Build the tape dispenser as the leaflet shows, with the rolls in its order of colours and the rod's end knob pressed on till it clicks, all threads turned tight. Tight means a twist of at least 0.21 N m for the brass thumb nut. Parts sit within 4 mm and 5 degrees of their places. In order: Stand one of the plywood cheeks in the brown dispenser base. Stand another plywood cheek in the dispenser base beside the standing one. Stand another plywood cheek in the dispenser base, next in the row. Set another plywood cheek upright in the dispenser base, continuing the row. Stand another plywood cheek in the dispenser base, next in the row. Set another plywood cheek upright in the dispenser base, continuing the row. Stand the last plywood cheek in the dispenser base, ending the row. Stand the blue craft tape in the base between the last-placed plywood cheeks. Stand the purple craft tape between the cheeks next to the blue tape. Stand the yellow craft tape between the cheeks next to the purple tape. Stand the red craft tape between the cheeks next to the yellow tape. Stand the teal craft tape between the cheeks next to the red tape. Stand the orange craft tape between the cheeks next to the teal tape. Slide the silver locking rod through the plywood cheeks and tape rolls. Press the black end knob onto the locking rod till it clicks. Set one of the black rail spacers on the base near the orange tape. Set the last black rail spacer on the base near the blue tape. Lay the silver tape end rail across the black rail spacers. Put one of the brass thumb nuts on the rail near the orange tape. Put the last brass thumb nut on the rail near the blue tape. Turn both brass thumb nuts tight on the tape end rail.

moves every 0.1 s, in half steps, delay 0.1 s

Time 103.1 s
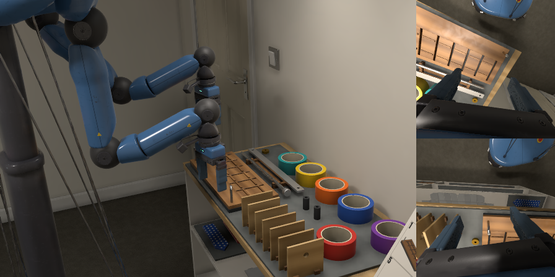C522 R491673594500600500445500584094e415640590 L490652679500600500445500584094e414619680

hold
E510500
E534501
E568501
E598501
E617502
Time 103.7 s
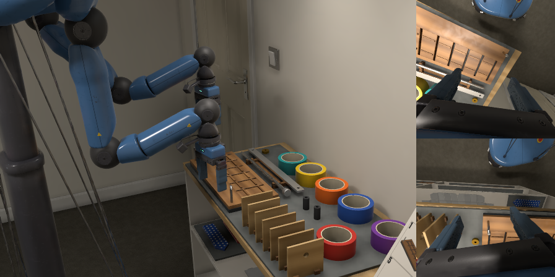C522 R491673594500600500445500584094e415640590 L490652679500600500445500584094e414619680

E618502
E603502
E571501
hold
hold
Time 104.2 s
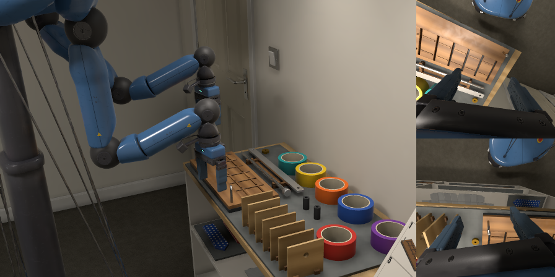C522 R491673594500600500445500584094e415640590 L490652679500600500445500584094e414619680

hold
hold
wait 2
R504500498500500500460 L496500502
R521498490501504498460 L483502511502502494500
R544496481502510497460 L466504523503504488500
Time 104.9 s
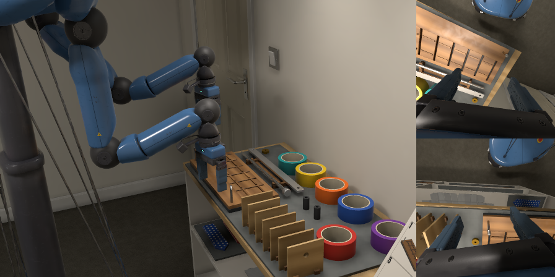C522 R492673593500600500446500584092e417640590 L489652679501600500446500584094e412621680

R572494471503516495460 L446506539504504479500
R590492461503518492460 L428508551506506476500
R597492458503520492500 L417510558508508477500
R594492459503520492500 L414510558506508480500
R576494468503516492500 L413510556506506487500
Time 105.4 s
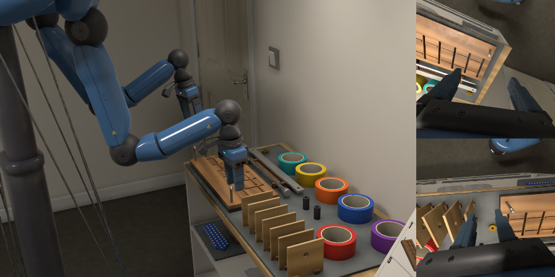C522 R511672585505600503458500591031e432638589 L474654690519598504450506587094e392633683

R553496477502512494500 L413512556507506493500
R527496489 L412512557505506496500
R507498497 L409510558504508498500
L409510558507508497500
L411512556507506497500
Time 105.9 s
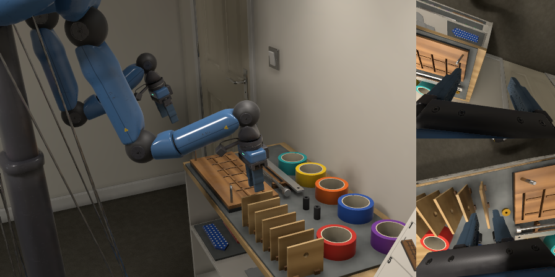C522 R524671580509600503466500594030e442636587 L447657707528596507458505590094e361640683

L411512556506506499500
L412512557506506499500
L413510556507506497500
L414510554507506497500
L430508545506506499500
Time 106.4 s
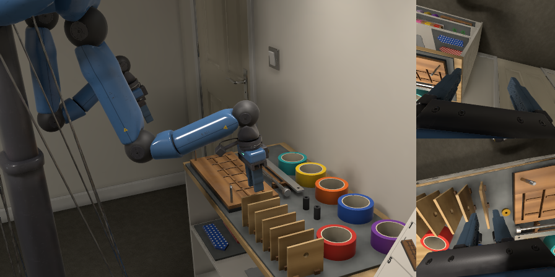C522 R524671580509600503466500594030e442636587 L423660722531594510464502593094e345639672

L452506533504504501500
L476504518
hold
L500502500500500500500
hold
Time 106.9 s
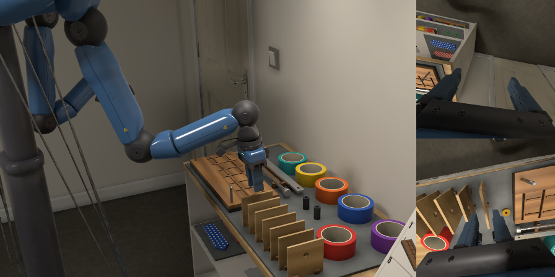C522 R524671580509600503466500594030e442636587 L414661728532594512466500594094e344639669

hold
R498520499
R501542498
R501548498
R501542498
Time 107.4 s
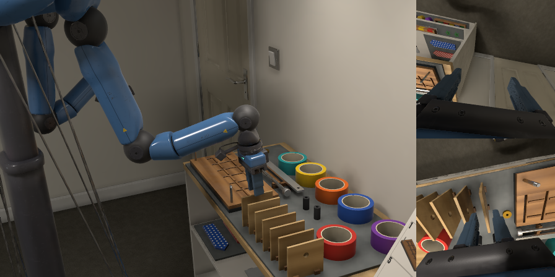C522 R524677580509600503466500594030e441636587 L414662728532594512466500594094e344639669

R500526500
hold
hold
R498498499501500498470
hold
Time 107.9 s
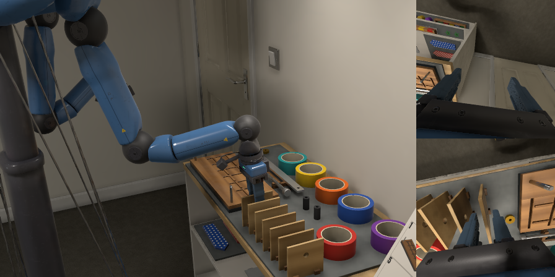C522 R524682580509600503466500594030e440636587 L414662728532594512466500594094e344639669

hold
hold
hold
hold
hold
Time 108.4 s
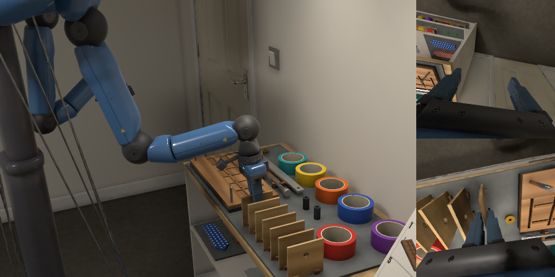C522 R524682580510599504466500594006e440637587 L414662728532594512466500594094e344639669

hold
R500496500
R501476503
R501456510
R503456535
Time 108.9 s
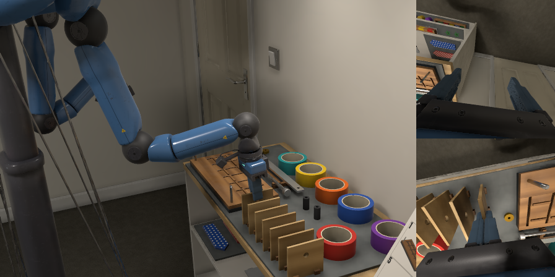C522 R524677581510599504466500594005e440636587 L414662728532594512466500594094e344639669

R508468565
R508478586
R503484600
R493490605
R479494606502500501500
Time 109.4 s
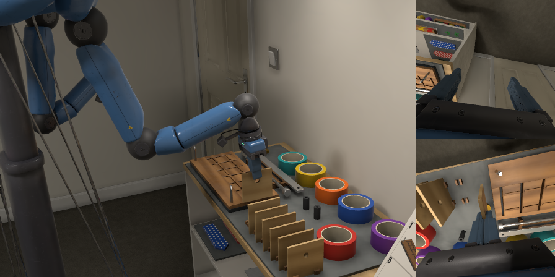C522 R525671601510599503466500594005e443636592 L414662728532594512466500594094e344639669

R469498602
R467500601
R465500601
R465498601
R466500602
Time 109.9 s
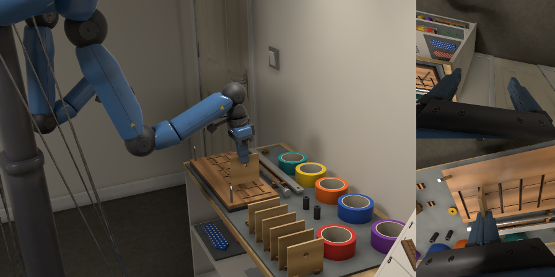C522 R516671632510599503466500594005e440636601 L414662728532594512466500594094e344639669

R466500602
R466500600
R466498600
R465498601
R466498602
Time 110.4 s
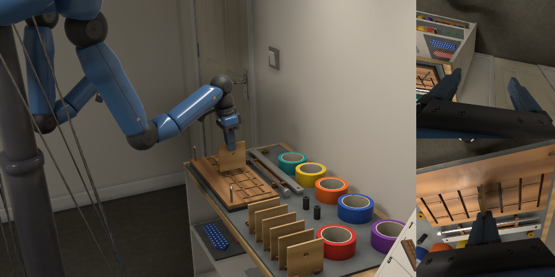C522 R507671657510599503466500594005e440635608 L414662728532594512466500594094e344639669

R466500602
R466500600
R467500598501500498500
R471502591502500497500
R479504568504500493500
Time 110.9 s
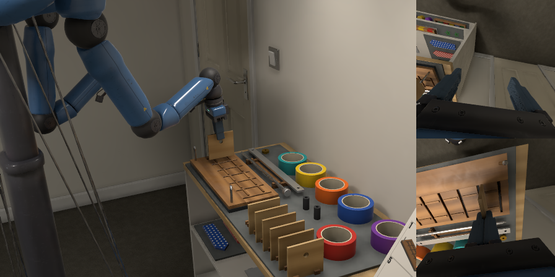C522 R498671685510599503466500594005e442630622 L414662728532594512466500594094e344639669

R487508542505500489500
R493506517
R498502503502500497500
hold
hold
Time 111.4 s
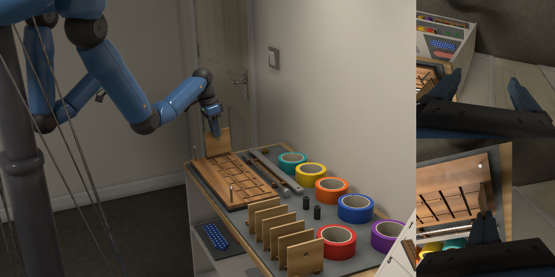C522 R496673693516598506467500594005e440629626 L414662728532594512466500594094e344639669

hold
R500504500
R497508501498498499500
R497510501
R500510500 L500498500
R498506499
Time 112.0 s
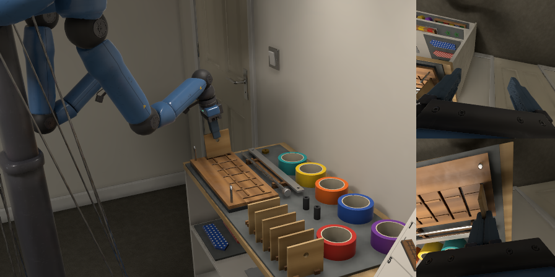C522 R495675693517598505466501594005e440629626 L414662728532594512466500594094e344639669

R497504498
R497504498
R498502499499500502500
R500502500498500506500
R504504501496500509500
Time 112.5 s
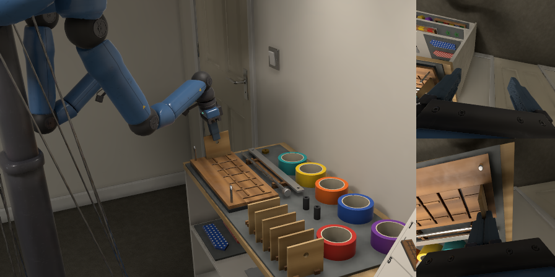C522 R495676693516599505466500594005e440629626 L414661728532594512466500594094e344639669

R504506501496500509500
R504508501498500506500
R502508501
R500506500
R500506500500500500515
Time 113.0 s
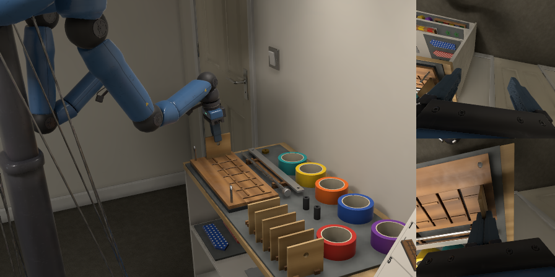C522 R496678693510599504466500594005e442627627 L414662728532594512466500594094e344639669

hold
hold
hold
hold
hold
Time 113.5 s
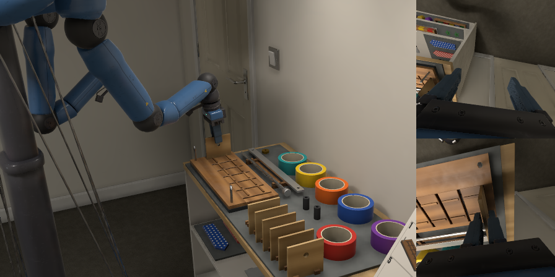C522 R496679693510599504466500594020e443627628 L414661728532594512466500594094e344639669

hold
hold
R500494500
R501474498
R502452494
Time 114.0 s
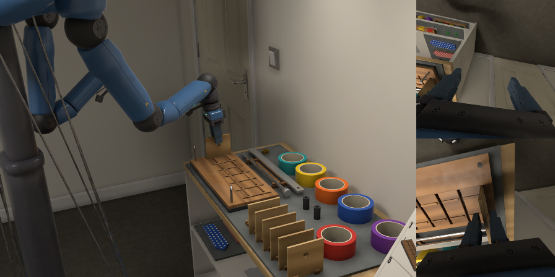C522 R496678693510599504466500594020e443627628 L414661728532594512466500594094e344639669

R508446469
R514452442
R521460418501500498500
R524468406501500498510
R525476399
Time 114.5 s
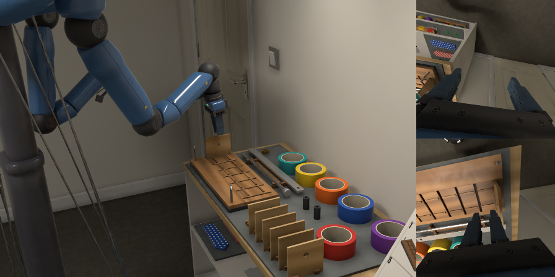C522 R500665679511599505466499594020e442631619 L414662728532594511466500594094e344639669

R526482398499500497500
R528488399
R526494398
R528498396499500497500
R528500396
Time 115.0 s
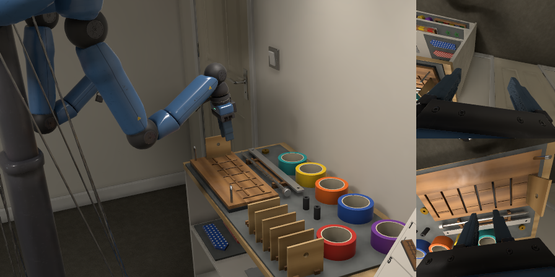C522 R506661654512599505466499594030e440635608 L414661728532594512466500594094e344639669

R526500398
R526500398497502498500
R526500398498502496500
R526500398498500496500
R528500396
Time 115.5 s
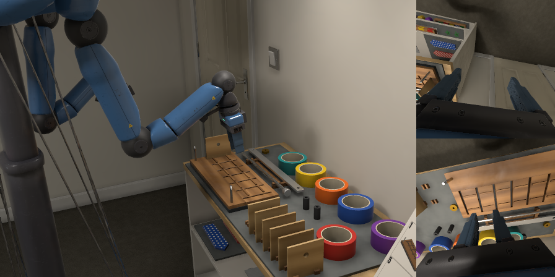C522 R514661623515599505466501594030e437637597 L414661728532594512466500594094e344639669

R528502396498500499500
R526506398
R525510399
R525516399499500502500
R525522399498500503500
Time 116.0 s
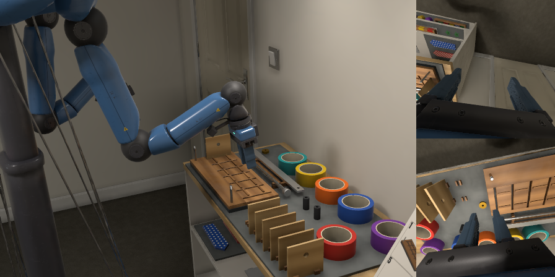C522 R522663595515599505466501594030e440637590 L414661728532594512466500594094e344639669

R524528401498502506500
R523532407498502506500
R518528426498500506500
R512520448
R506510473499500502500
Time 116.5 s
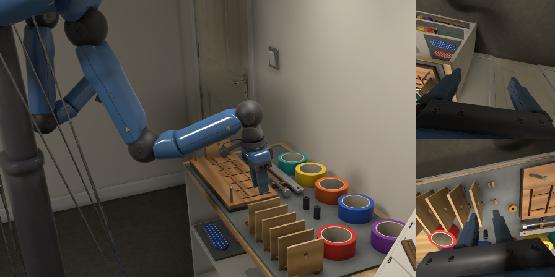C522 R527671571510599504466499594030e446634584 L414661728532594512466500594094e344639669

hold
hold
hold
hold
hold
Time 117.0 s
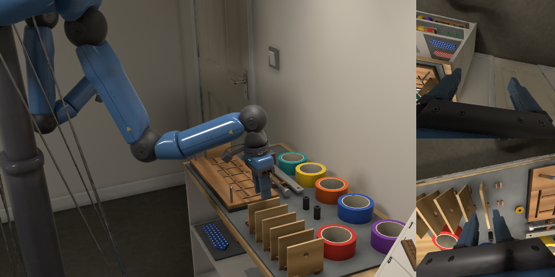C522 R528671569509599504466500594030e447634583 L414661728532594512466500594094e344639669

R500520500
R500542500
R500548500
R500542500
R500526500
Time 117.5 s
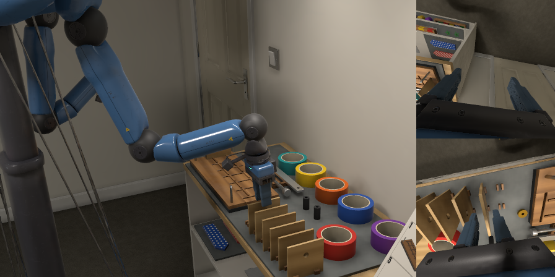C522 R528678569509600504466500594030e446634584 L414661728532594512466500594094e344639669

hold
R500500500
R500498500500500500470
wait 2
R500500500
hold
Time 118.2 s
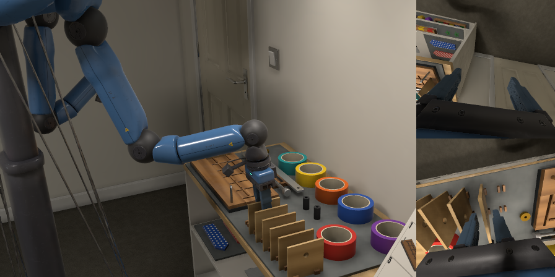C522 R528682569509600504466500594026e445635584 L414661728532594512466500594094e344639669

hold
hold
hold
R500496500
R499476502
R500456507
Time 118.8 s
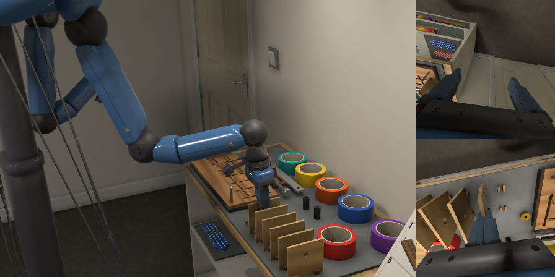C522 R528680569509599504466500594005e445635584 L414661728532594512466500594094e344639669

R498460532
R498472561
R497482584
R495486599
R491490604
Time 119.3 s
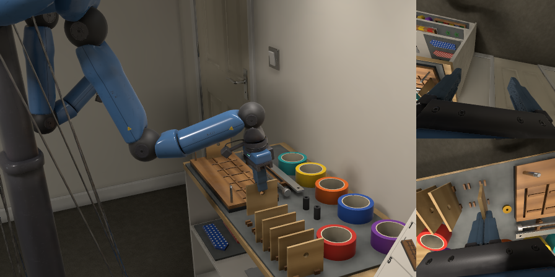C522 R527672587509600503466500594005e445635589 L414661728532594512466500594094e344639669

R490490603
R484492602
R475496601
R470500600
R469500599
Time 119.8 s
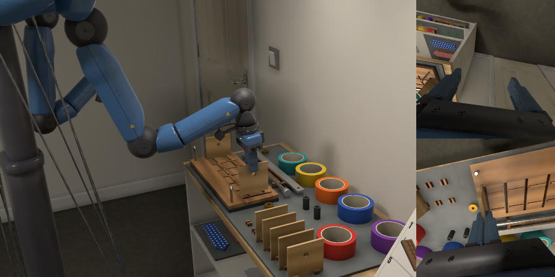C522 R523671612509600503466500594005e442636595 L414661728532594512466500594094e344639669

R467498598
R467498598
R469500599
R467500601
R467500598
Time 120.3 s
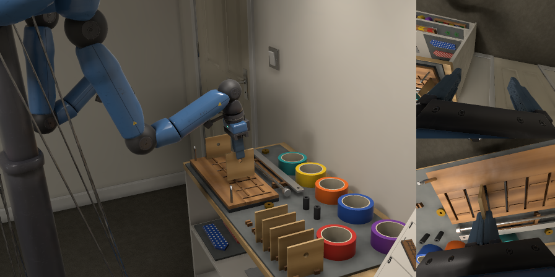C522 R514671639509600503466500594005e440636602 L414661728532594512466500594094e344639669

R467498598
R466498600
R467498601
R469502595501500498500
R472502587502500497500
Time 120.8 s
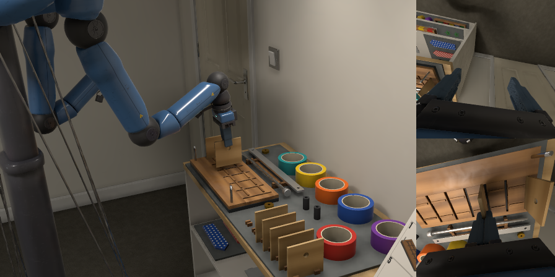C522 R505671667510599503466500594005e441633613 L414661728532594512466500594094e344639669

R479506565504500493500
R488508540505500489500
R495506518
hold
hold
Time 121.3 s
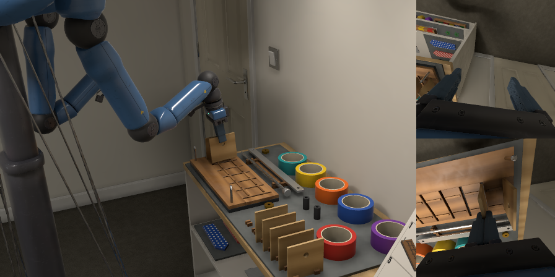C522 R501673680516599505466500594005e440632618 L414661728532594512466500594094e344639669

hold
hold
R500502500
R498506499
R498510499
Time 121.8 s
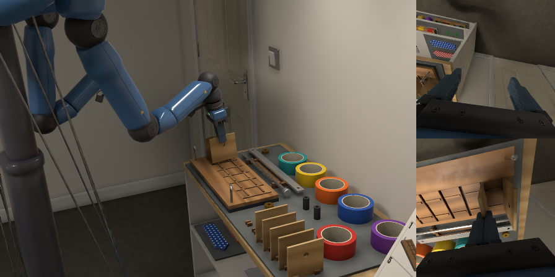C522 R501673680515599505466500594005e440632618 L414662728532594512466500594094e344639669

R500510500
R498508499
R497506498
hold
R498500499501500503500
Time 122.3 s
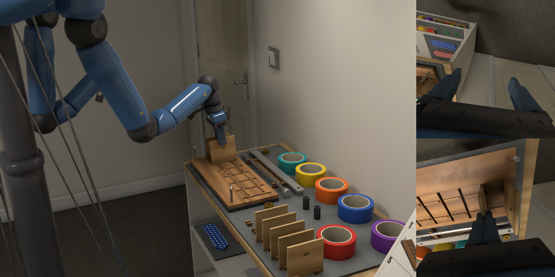C522 R500676679515599506466500594005e439633617 L414661728532594512466500594094e344639669

R500502500498500506500
R503506502496500509500
R503508502496500509500
R502508501498500506500
R502508501
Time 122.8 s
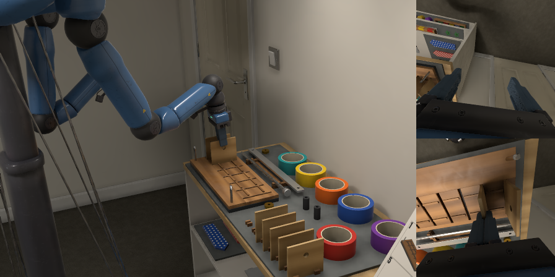C522 R501677680510599504466500594005e441631619 L414662728532594512466500594094e344639669

R500506500
R500504500500500500515
hold
hold
hold
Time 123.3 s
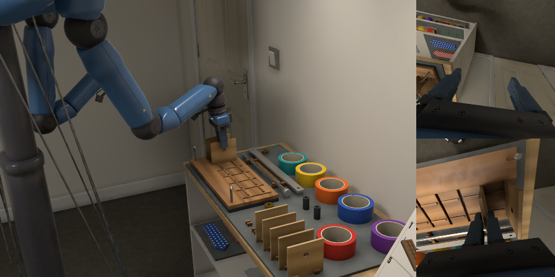C522 R501678680509599504466500594020e442631620 L414661728532594512466500594094e344639669

hold
hold
R499472497
R501448491
R509450465
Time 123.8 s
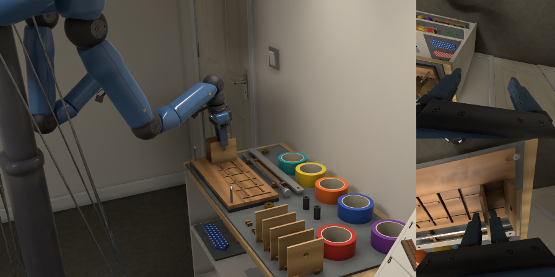C522 R502673679509599504466500594020e442631620 L414661728532594512466500594094e344639669

R517466434
R523478410
R528486396500500500510
R526492391
R525494392
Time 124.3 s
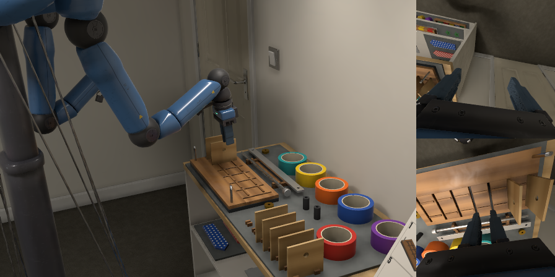C522 R507667658509599504466499594020e441634611 L414661728532594512466500594094e344639669

R527496393
R527498393
R527498393497500501500
R528498392
R528500392
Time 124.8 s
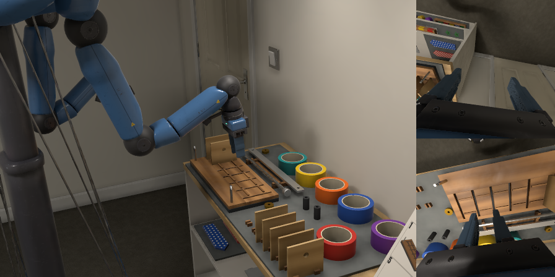C522 R515666625509600504466499594030e439636599 L414661728532594512466500594094e344639669

R526502391
R526500391
R527500393
R527502393
R528504392
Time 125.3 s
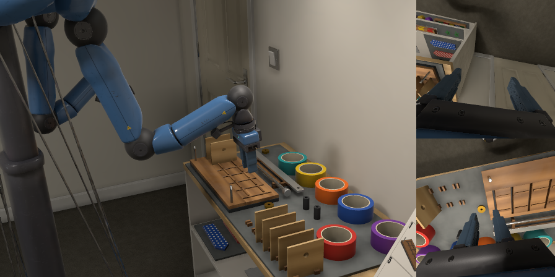C522 R522666596509600504466499594030e442636591 L414661728532594512466500594094e344639669

R530506393
R528510392
R528514392
R526516398
R522514416
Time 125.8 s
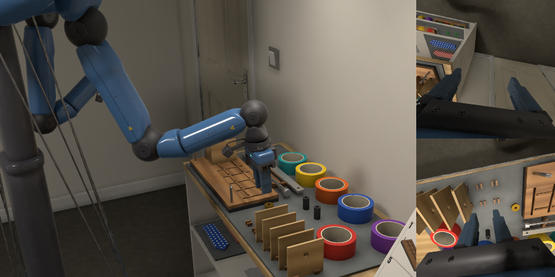C522 R530670566509600504466499594030e450633582 L414661728532594512466500594094e344639669

R516510439
R509506468
hold
hold
hold
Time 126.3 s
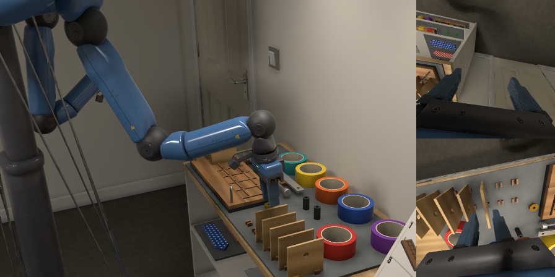C522 R532671558509600504466500594030e452631579 L414661728532594512466500594094e344639669

hold
hold
R500520500
R500542500
R500550500
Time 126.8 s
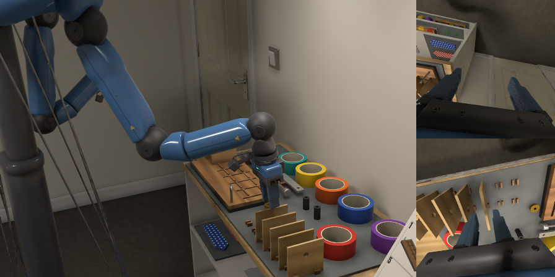C522 R532674558509600503466500594030e452631579 L414661728532594512466500594094e344639669

R500542500
R498524499
hold
hold
R500498500500500500470
hold
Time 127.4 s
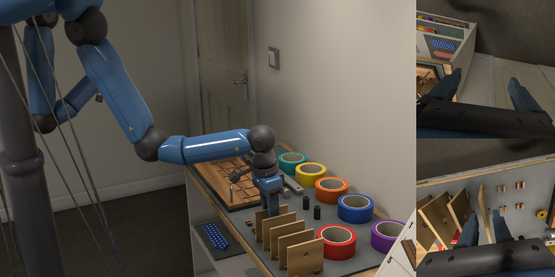C522 R532682558509600503466500594030e450632579 L414661728532594512466500594094e344639669

hold
hold
R500500500
hold
R500496500
R501476503
